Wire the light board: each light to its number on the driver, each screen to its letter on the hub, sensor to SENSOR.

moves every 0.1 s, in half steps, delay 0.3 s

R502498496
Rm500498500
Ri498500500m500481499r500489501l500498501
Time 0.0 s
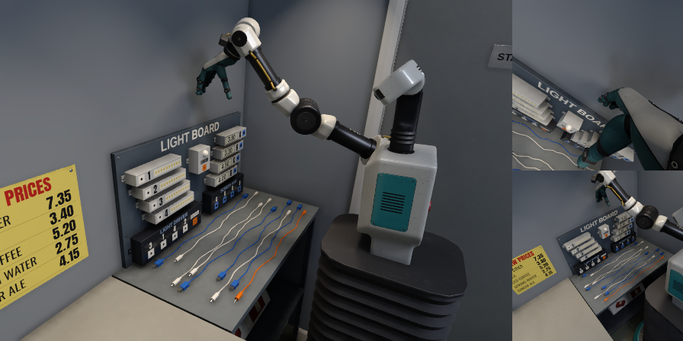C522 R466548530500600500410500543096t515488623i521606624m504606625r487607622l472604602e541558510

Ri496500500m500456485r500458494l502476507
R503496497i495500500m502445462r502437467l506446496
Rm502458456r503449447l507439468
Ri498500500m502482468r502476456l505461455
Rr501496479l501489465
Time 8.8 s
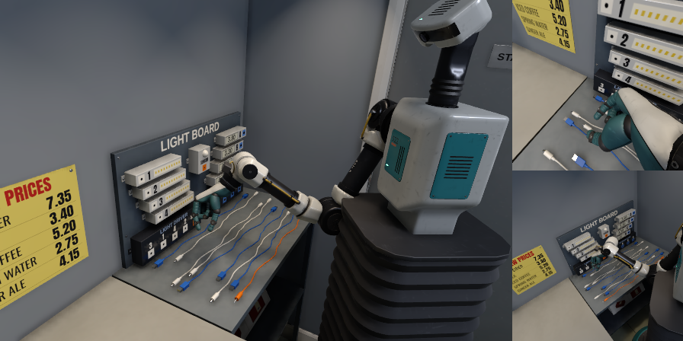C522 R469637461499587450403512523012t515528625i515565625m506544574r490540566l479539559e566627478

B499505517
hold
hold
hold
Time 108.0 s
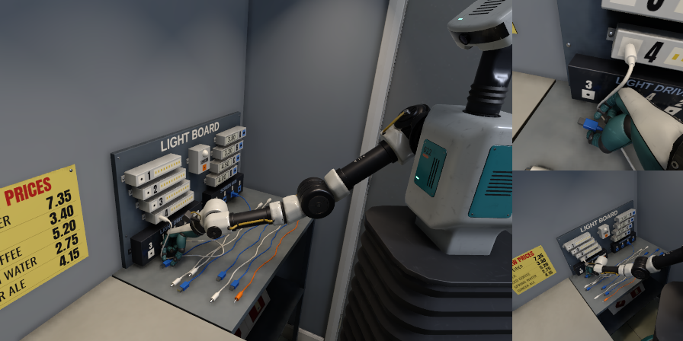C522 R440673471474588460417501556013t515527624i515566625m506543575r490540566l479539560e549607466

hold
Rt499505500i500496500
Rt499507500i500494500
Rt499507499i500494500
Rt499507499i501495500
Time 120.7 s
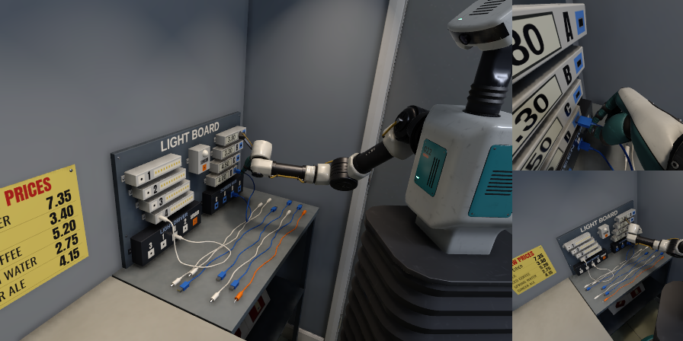C522 R492639584447581526543500590000t514538624i516555626m507544570r490540563l479539556e582609521

R481496498499498502500t502516494i503481493
R477498498t503517494i504480492r500501499
R474496499t503518493i504479491
R470496498t503519492i504477490m500500499
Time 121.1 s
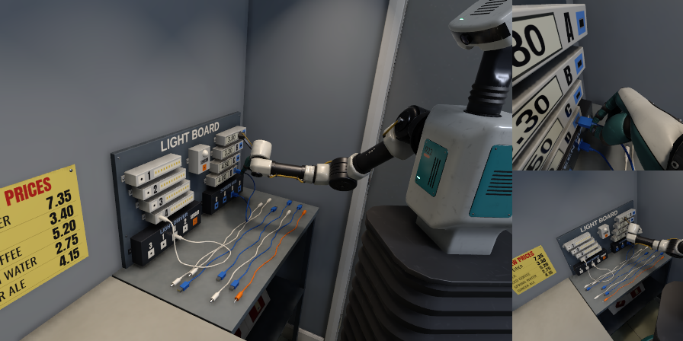C522 R492639584448581526544500590000t514539624i516555626m507544568r490541560l478540554e581609520

R470496498t504520492i505476489
hold
Rt504522491i505474488m500500499r500500499l500501499
hold
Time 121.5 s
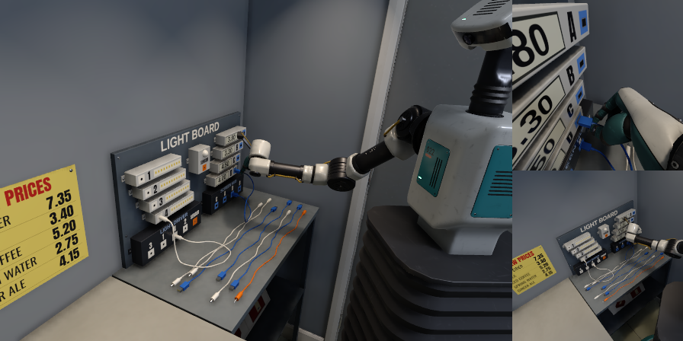C522 R491639584448581525544500590000t514540624i516555626m507544567r490542560l478540554e579609519

Rt504524490i505472487m500500499
Rt504525489i506471486r500501499
R485498495t504522491i505474488
R495498491t502508496i502488494m500500502r500500502l500500502
R500498489t502493500i500504498m500498504r500499504l501497504
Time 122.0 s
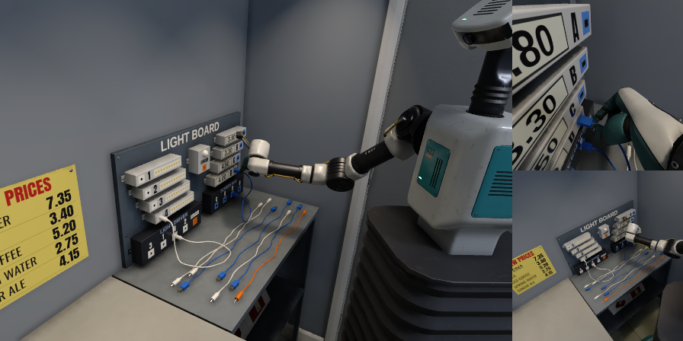C522 R491639584448582526544500590000t514540624i516556626m507544566r490542559l478541553e578609518

Rt501487501i499510499m499500507r500498507l500499503
R500494489t500485501i499510499
R507490490t500491501i500508500r500499503l500500502
R517484492t500497500i500506500m500500502r500500501l501499503
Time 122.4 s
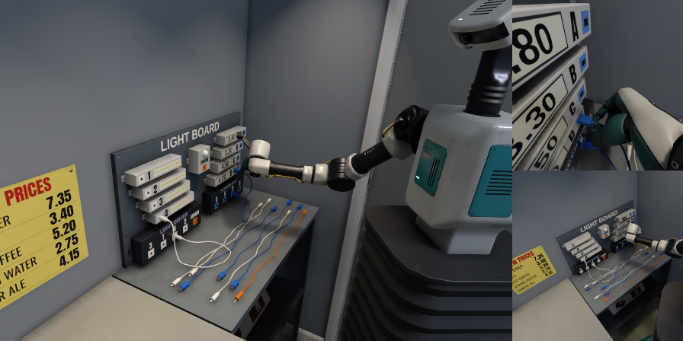C522 R491639583447581525543500590000t515538623i516559625m507543569r490541561l479540556e580609519

R527476488i500501500
R538468484i500498500
R544462480
R537468481
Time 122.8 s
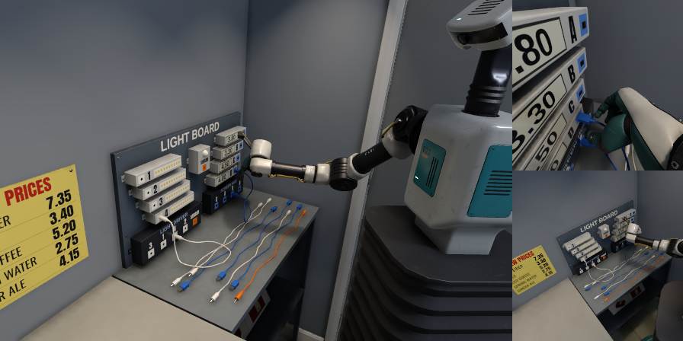C522 R492637582447581525543500590015t515527624i515569625m506544574r490540566l479539559e583609521

R521480487
hold
hold
hold
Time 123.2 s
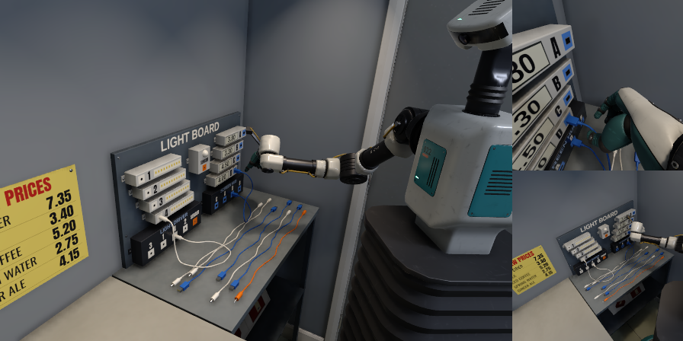C522 R499632578447581525543500590013t515527624i516567625m506543574r490540566l479539559e592606528

hold
R517498486505494489500t500501500
R536502473508488477500t500506499i500495499m500500499r500500499l500500499
R556504457512480464500t500503500i500499500m500500499r499500500l500501500
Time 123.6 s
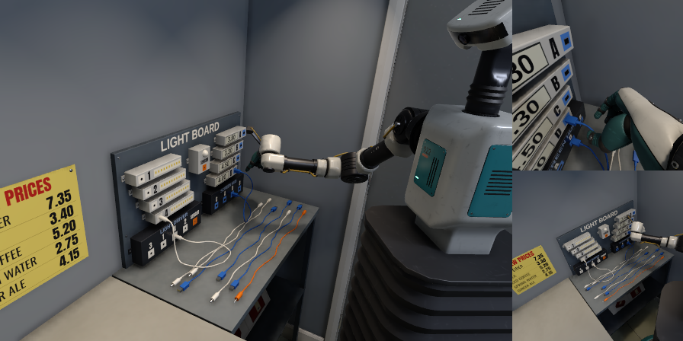C522 R499631578447581525543500590013t515527624i516567625m506543574r490540566l479539559e593606529

R569508450515476456500t500499500i500501500m500500501l500500501
R575510446517472453500m500500501r500500501l500500501
R577514447517472453500
R575514450515470452500
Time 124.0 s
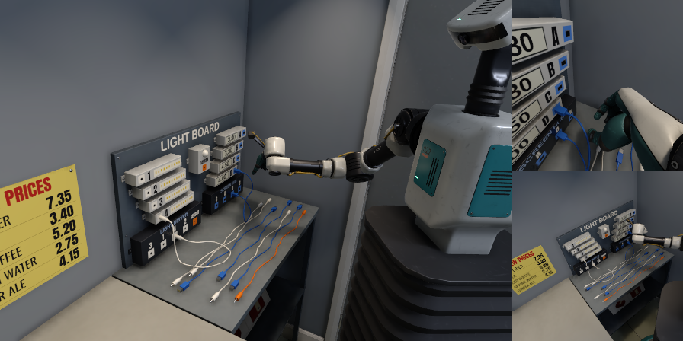C522 R507633573459588525533489594009t515530624i516565625m506543573r490540565l479539559e598605530

R572518451515470452500
R568522456517470453500
R561528462516468455500
R553536471514466454500
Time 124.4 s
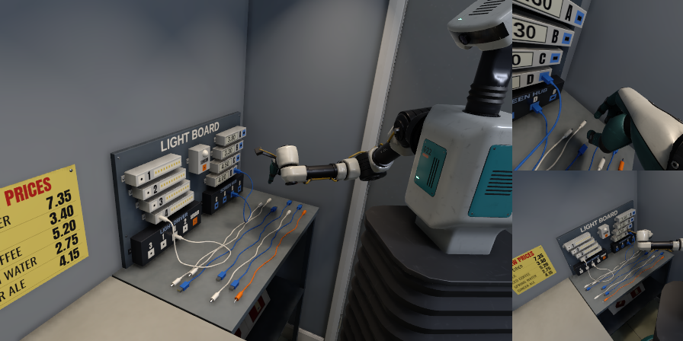C522 R523636563483594529508472596013t515527624i516567625m506543574r490540566l479539560e608604532

R542542479514466454500
R530552487513466456500
R519558493512464455500
R508560497511464457500
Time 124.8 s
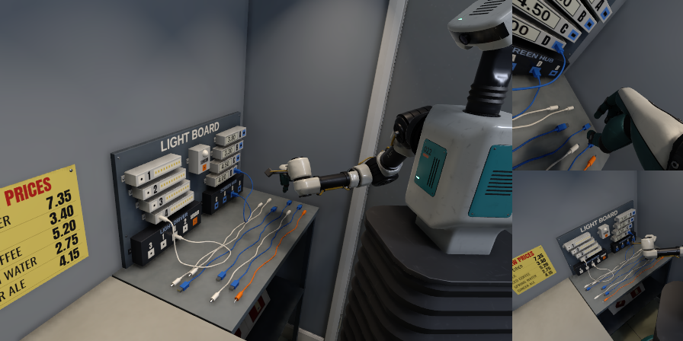C522 R536642557505593538477465591013t515527624i516567625m506543574r490540566l479539560e618607530

R497560501511464457500
R481562507511462457500
R464558517509464456500
R447548525511464457500
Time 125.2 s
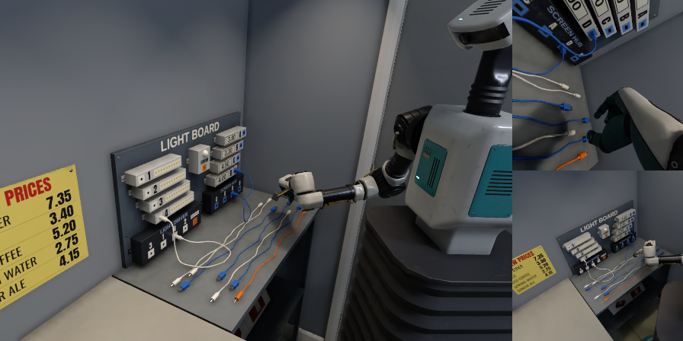C522 R540653556522585548446470579013t515527624i516567625m506543574r490540566l479539560e623614522

R438534527513466457500
R441522524512470464500
R454512519508476473500
R474504510505486485500
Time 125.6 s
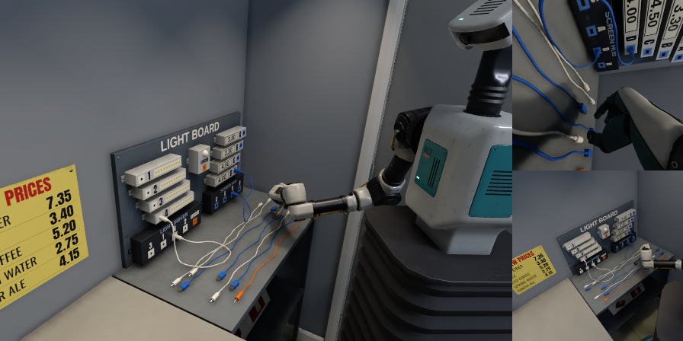C522 R533664561533573560422485561013t515527624i516567625m506543574r490540566l479539560e617621514

hold
hold
hold
R503502508
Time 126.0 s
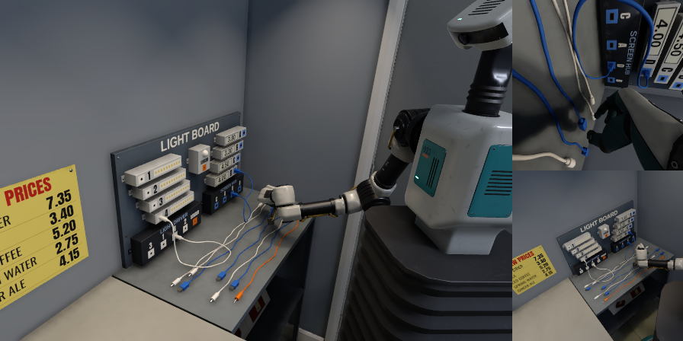C522 R525667564536564568413497549013t515527624i516567625m506543574r490540566l479539560e608623510

R504510515
R504522515
R502528510501498503500
R501528503
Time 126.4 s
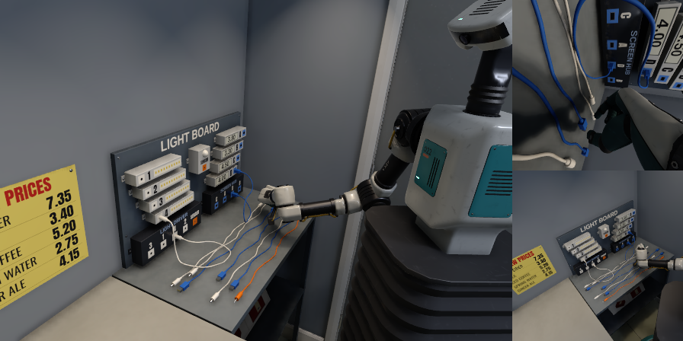C522 R526667565536564568413497549013t515527624i516567625m506543574r490540566l479539560e608623510

R502522501
R501510498500500500500
hold
R501500498i499500501
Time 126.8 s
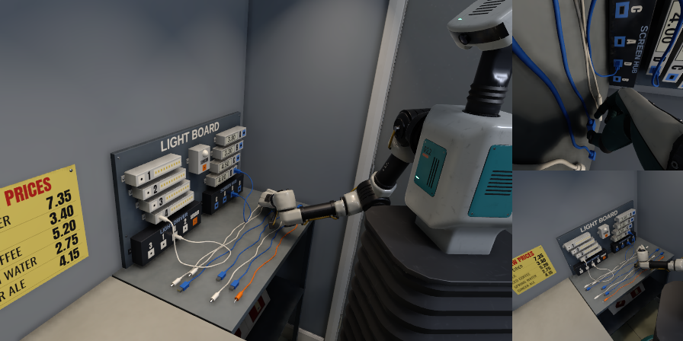C522 R526673567535564568413496549013t515527624i516567625m506543574r490540566l479539560e608623510

Rt502499501
hold
Rt502504501i500494500
R500502500t502505500i501493499
Rt502506500i501493500
Rt503507500i501493500
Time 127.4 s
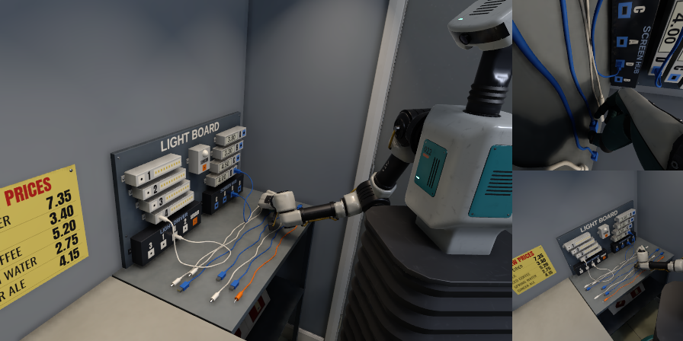C522 R526674567535564568413496549013t513528624i515567626m506543574r490540566l479539560e607624509

Rt502506500
Rt502502499
Rt503513496i503486495m500500499r500500498l500500499
Rt504524491i505475489m500500497r500500497l501500497
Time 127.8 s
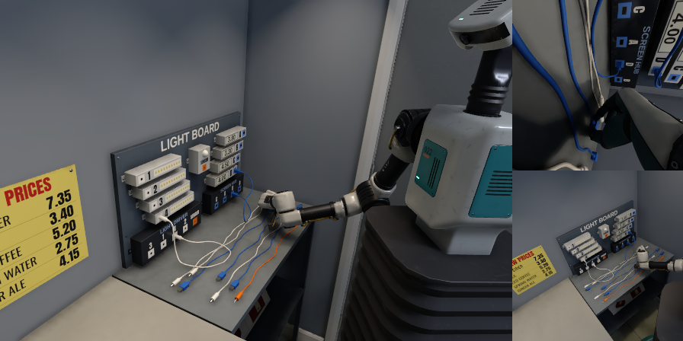C522 R526674567535564568413495549005t513532625i515561627m506543574r490540566l479539560e607624509

Rt505531486i507467483
Ri506469484m500500497r500500497l501501497
Rt505531486i506468484m500500497r500500497l501500497
Rm500500497r500500497
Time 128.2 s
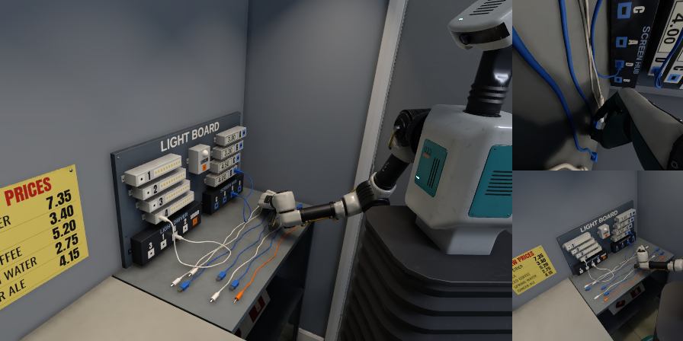C522 R526674568534564568413495548002t513534624i515559626m506544573r490540564l479539558e607624509

Rm500500497r500500497l500500498
hold
R503498497i506468484m500500497r500501497l500500498
R503490497
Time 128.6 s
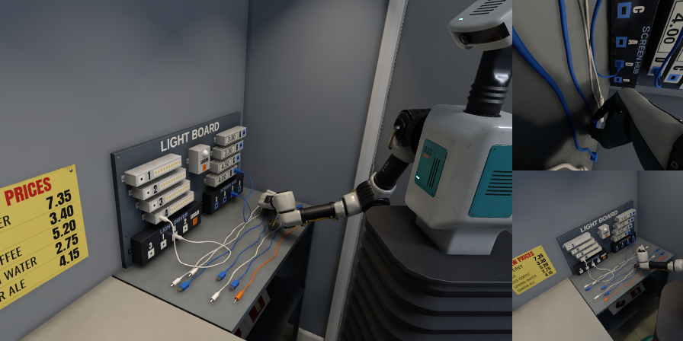C522 R526673568534564569413495549001t513535624i516559626m506544569r490540561l479539555e607624509

R503478497m500500497l500501498
R501464498t505527488i505471486m500500497r499501498
R501466498t504519493i504479491
R499478497t503514496i502483494m500501498l500501499
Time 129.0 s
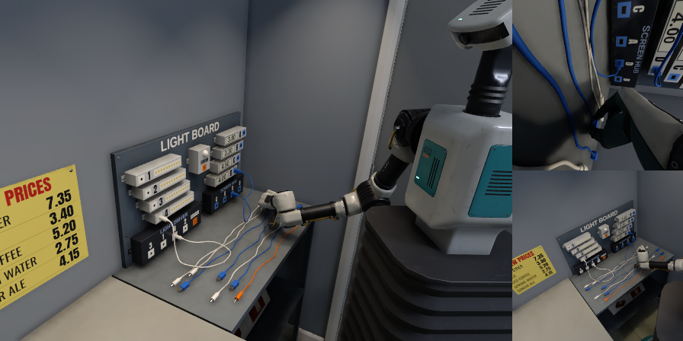C522 R526673568535564568413496549002t513535624i516559626m506544566r491541558l479539553e607624509

Rr500501499
Rt505514496r500502499l500501499
Rt506516495i502484494
hold
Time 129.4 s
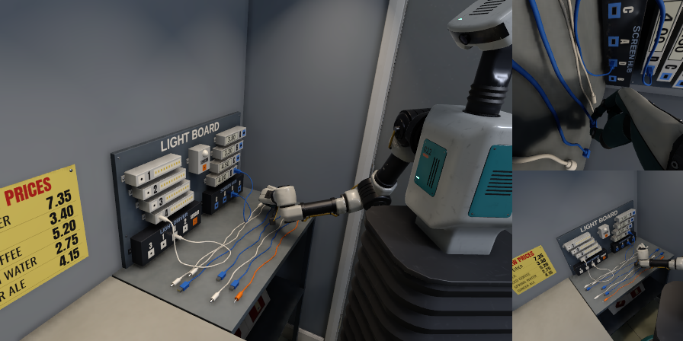C522 R526668567535564568413496549002t512534624i518559626m506544563r490542556l478541551e609622512

hold
hold
Rt501517495
R499498497
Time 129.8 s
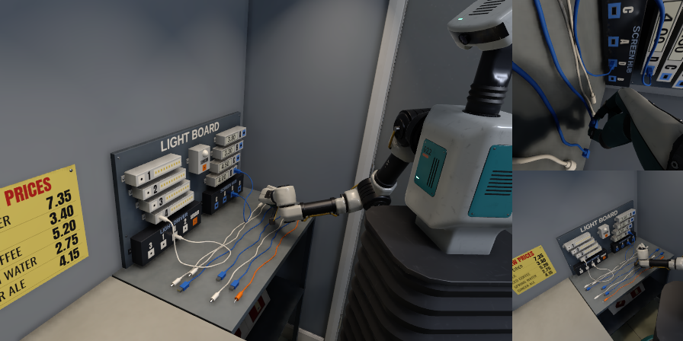C522 R526668567535564568413496549004t515533625i516559626m506545563r490543555l478542550e608622512

hold
hold
hold
R505492494500488496500
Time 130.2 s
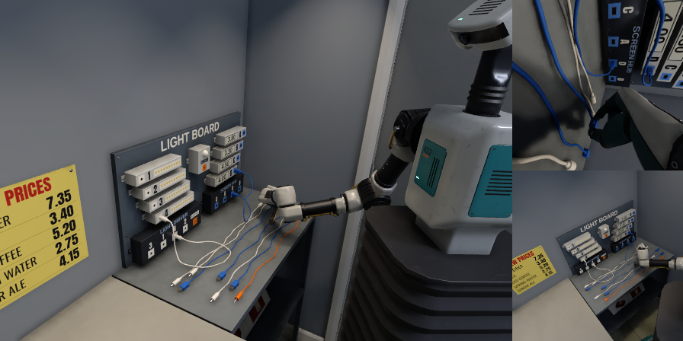C522 R526668567535564568413496549004t515533625i516559626m506545563r490543555l478542550e608622512

R508488486502474490500
R510476478505460485500
R503466473503450484500
R490448469504444482500
R475438463503444484500t502518494i503483494
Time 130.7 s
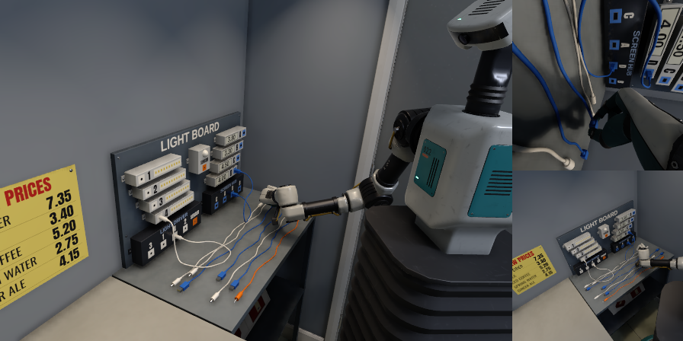C522 R527667567531563571409498542004t514533625i516559626m506545563r490543555l478542550e612621513

R455430454502444486500t501517494i503485494
R438430448501442487500t501518494i503483494
R420436444499442488500
R406448445497442492500t503520493i503479492
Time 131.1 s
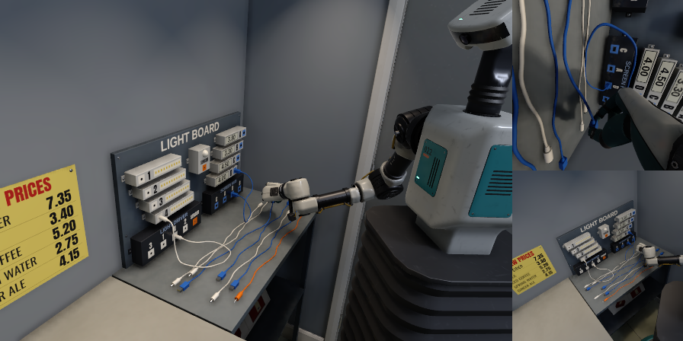C522 R524659561511559580401509508004t514533625i516559626m506545563r490543555l478542550e621614522

R399466452494442493500t504523491i504476490
R401486462494442493500t505526489i505474488
R409510474494442495500t505529487i506471486
R419528481493444497500t505531486i506469484
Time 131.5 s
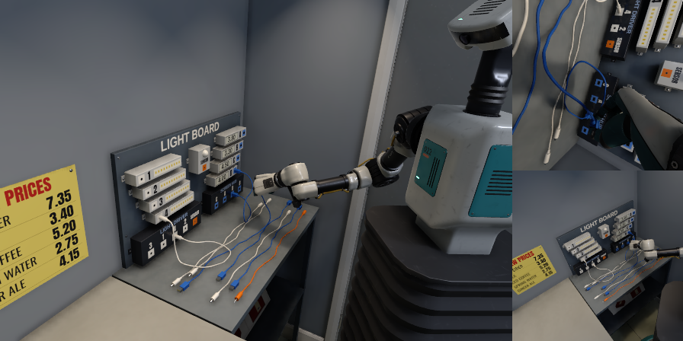C522 R509647551484559579406516469003t513534625i516559626m506545563r490543555l478542550e617607529

R435540493493446501500
R454542499492450503500t506531486
R475544506490458507500
R490544508489464506500
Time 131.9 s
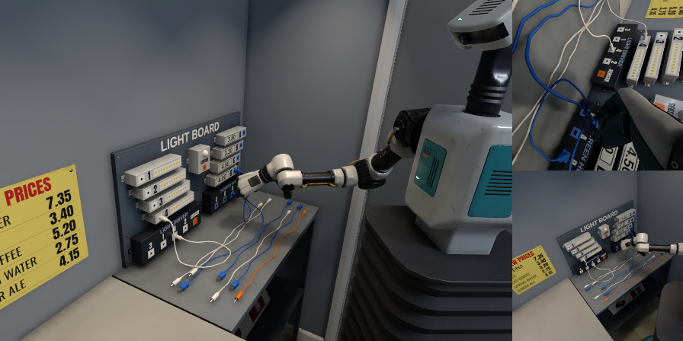C522 R490648546458563565425517436002t513534624i516559626m506545563r490543555l478542550e606610527

R500548511486472507500
R503548512485476509500
R495538515485484509500
R484522517490490508500
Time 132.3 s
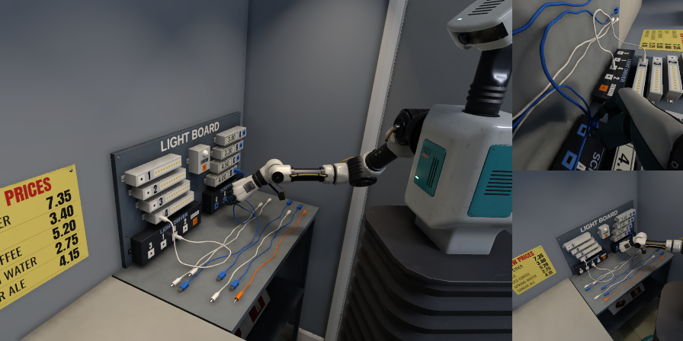C522 R482657546440565546447511416002t511535624i517558626m506545563r490543555l478542550e600608528

R475508513t508531486
R474500508497498501500t508525490i504475489
R484496502t507517495i502483494m500501499
Rt507515495i502485494
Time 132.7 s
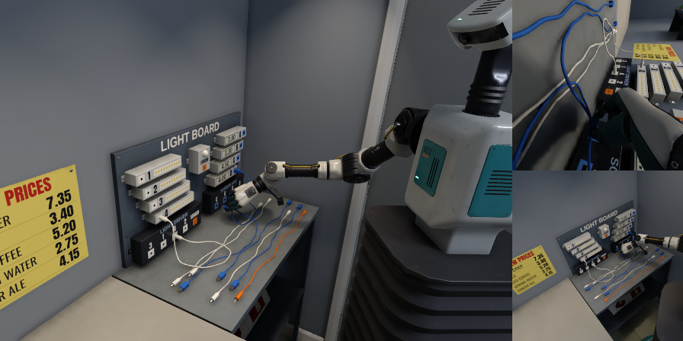C522 R481665549431564533457500410002t511535624i517558626m506545563r490543555l478542550e593606529

Rt505515495
Rt503516495
hold
hold
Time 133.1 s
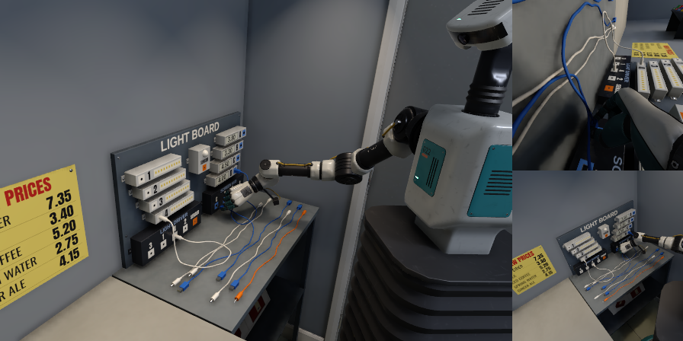C522 R477666551430564532457499410004t515534625i516559626m506546562r490543555l478542550e588606527

Rt500516495m500499501
hold
R503494497
hold
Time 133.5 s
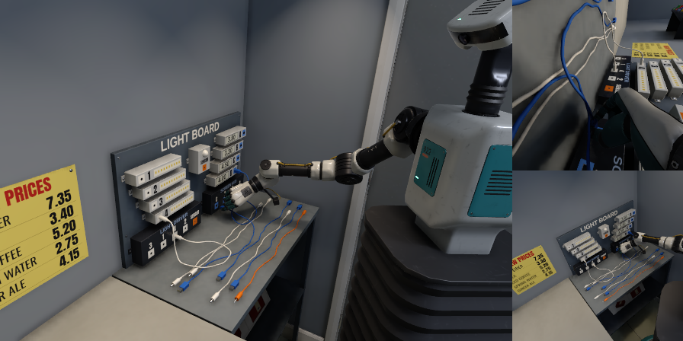C522 R477666551430564532457499410004t516533625i516559626m507546562r490543555l478542550e588606527

hold
R502496496
hold
R499496497
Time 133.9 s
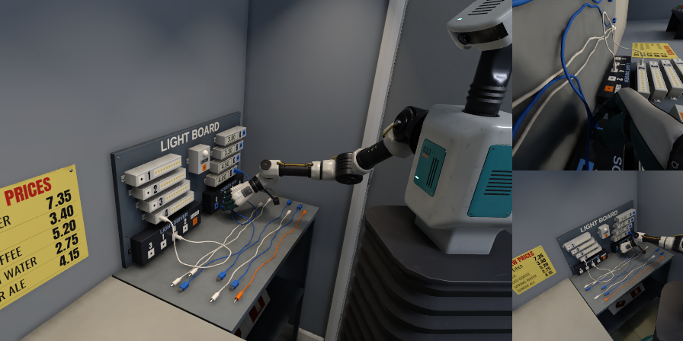C522 R477666551431564532457499410004t515533625i516559626m507545563r490543555l478542550e588606527

R495496498
R490496498
R489496500500502500500
R490496502
R492496503
R493494501
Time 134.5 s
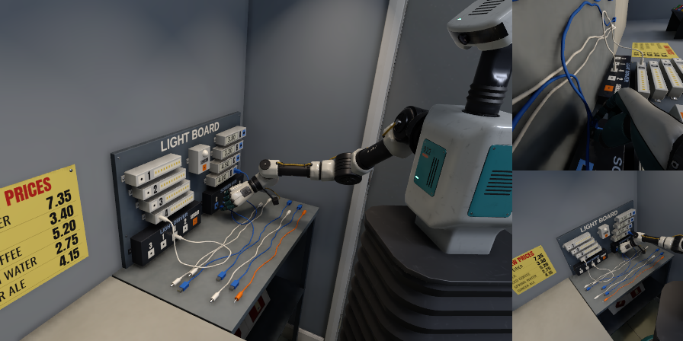C522 R476666551431565532457499410004t515533625i516559626m507545563r490543555l478542550e587606526

R493494501
R495494502t500518494i503483494
Rt500521492i503480492
Rt501524491i504477491
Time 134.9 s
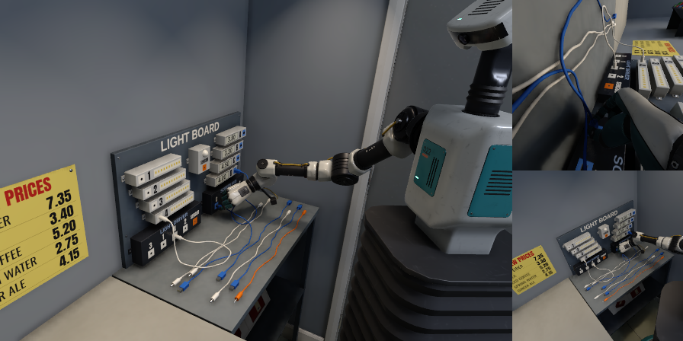C522 R474666551431565532457499410004t515533625i516559626m507545563r490543555l478542550e584606525

R496494500502500501500t502526489i505474489
Rt502529488i506471487
Rt503534484i507466482
R493494501t504537481i508463479
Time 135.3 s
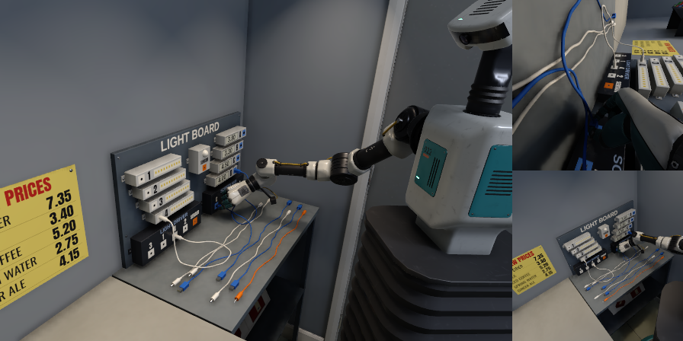C522 R474666552431565532457499410003t515534624i516559626m507545563r490543555l478542550e583606525

R488494503t504538480i508463478
R482494505i508462478
R482494505
R481492507
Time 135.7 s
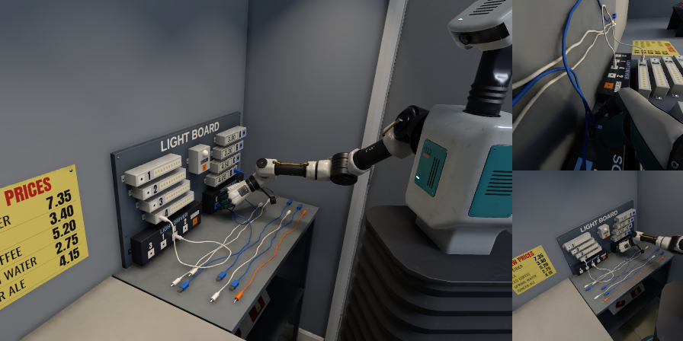C522 R474666552431565532457499410002t515535624i516559626m507545563r490543555l478542550e583606525

R479492508
R476492509
R476494509t505537481
hold
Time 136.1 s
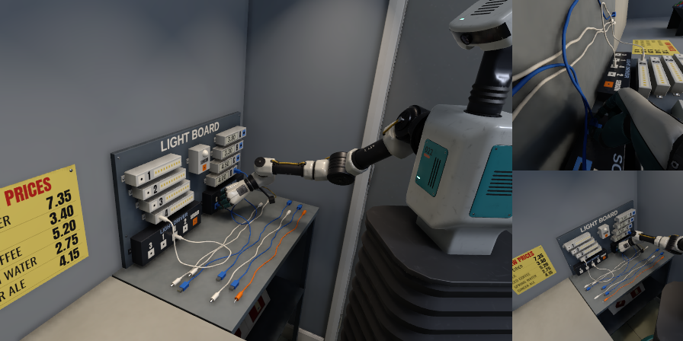C522 R473666552431565532457499410002t515535624i516559626m507545563r490543555l478542550e580605523

hold
hold
R492492503t501522491i503477490
R501492498t500502499i500498499
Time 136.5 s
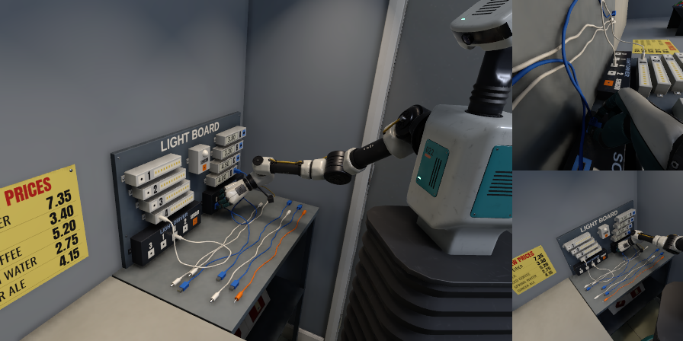C522 R472665553431565532457499410002t517535624i516559626m507545563r490543555l478542550e577604523

R502494496t500498500i499502500
R502496495t499496500i497503500
R504490495t499493500i498507500m500499502r500499502l500499501
R512486492t498493500i498507499m500499506r500498504l500499503
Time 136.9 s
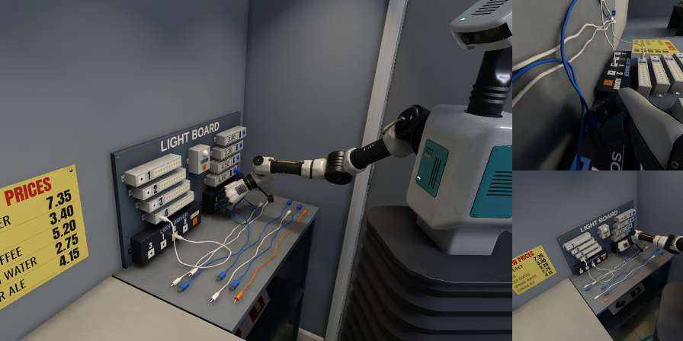C522 R471665553431565532457499410003t518534624i521560626m507545563r490543555l478542550e578604523

R525478489t498496500i498504499r500497505l501498506
R533472484t499500500m500500506r500498506l500500504
R541464481m500500502r500499503l500500502
R543462478i500499500m500500502r500500502l500500502
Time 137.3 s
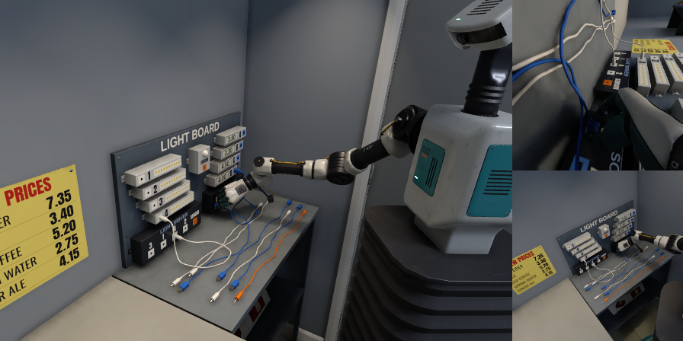C522 R472664553431564533457499410013t516527624i516566626m507544565r490542557l478541552e581605524

R530472483m500500502r500500502
hold
Rm500500502r500500502l500500502
Rm500500502r500500502
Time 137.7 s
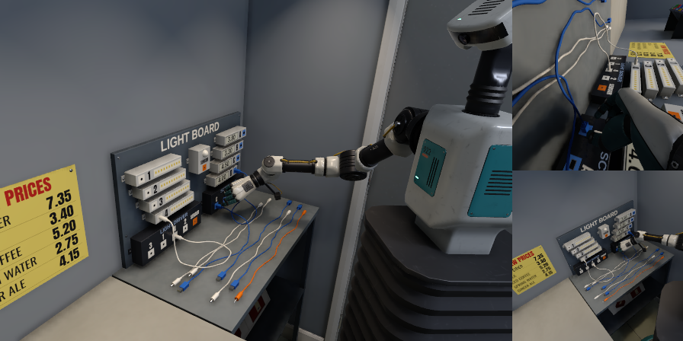C522 R479659550431564533457499410013t516527624i515567625m507544570r490540562l478540556e594603531

R502498496m500500502l501500501
hold
Rl501499501
R509490489495500496500
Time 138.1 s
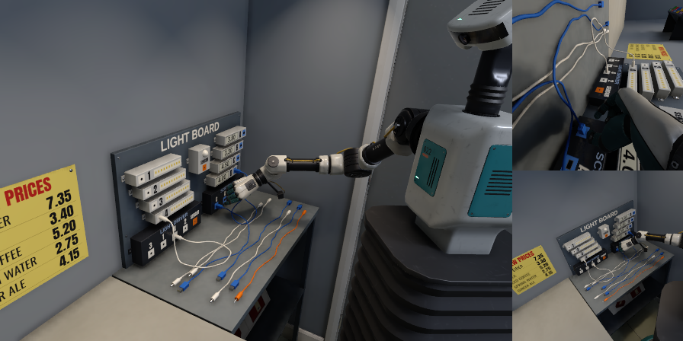C522 R481657549431564533457499410013t516527624i515567625m507543572r490540565l478540558e596602533

R522480475487502490500
R541474453479506479500
R557472427469510471500
R561476403464514468500
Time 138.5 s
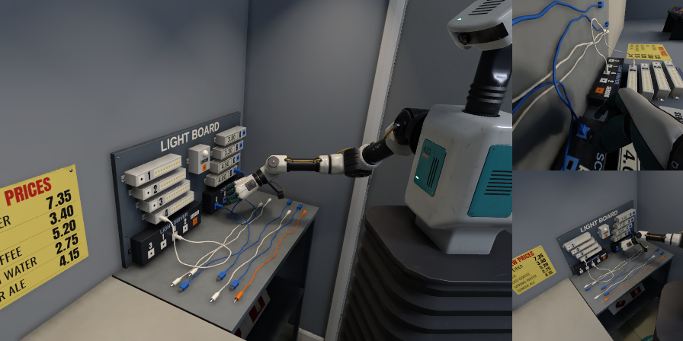C522 R481657548431565532457499410013t516527624i515567625m507543574r490540566l479539559e597602533

R553482386459516469500
R538488377457520470500
R522490374454524471500
R506492375455528473500
